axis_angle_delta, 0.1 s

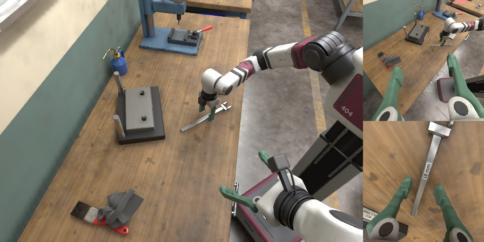R 296 -452 37, 1 -1 -100, -3 100 -1, 52. L 527 -42 413, -7 -81 -59, -97 -9 23, 100. Camera 762 72 900, -32 -51 -80, -84 54 0

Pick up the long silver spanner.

right position: 0.1 -0.1 -1.9; rotation: 0.58 0.68 -0.45 0.3; gripper: 4.3
left position: -0.2 0.0 0.1; rotation: -0.43 -0.45 -0.78 0.1
